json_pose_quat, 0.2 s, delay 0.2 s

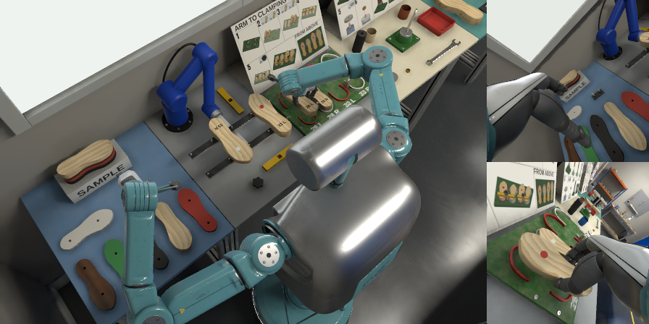R 470 -318 92, 1 0 -100, -1 -100 0, 38, tips 16 20 124, 22 73 125, 4 73 125. L 400 389 331, 0 0 -100, -100 0 0, 96, tips 15 12 123, 21 -106 124, 4 -106 125. Base. Camera -130 463 1345, 37 -31 -88, -64 -77 0
{"right": {"position": [0.470, -0.318, 0.092], "rotation": [0.001, -1.000, 0.003, -0.003], "gripper": 0.038, "thumb": [0.016, 0.020, 0.124], "index": [0.022, 0.073, 0.125], "middle": [0.004, 0.073, 0.125]}, "left": {"position": [0.400, 0.389, 0.331], "rotation": [0.000, 0.707, -0.707, 0.000], "gripper": 0.096, "thumb": [0.015, 0.012, 0.123], "index": [0.021, -0.106, 0.124], "middle": [0.004, -0.106, 0.125]}, "base": [0.000, 0.000, 0.000]}

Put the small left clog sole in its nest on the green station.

{"right": {"position": [0.470, -0.319, 0.072], "rotation": [0.001, -1.000, 0.000, -0.003], "gripper": 0.023, "thumb": [0.021, 0.060, 0.109], "index": [0.020, 0.046, 0.116], "middle": [0.004, 0.059, 0.120]}, "left": {"position": [0.399, 0.389, 0.331]}}
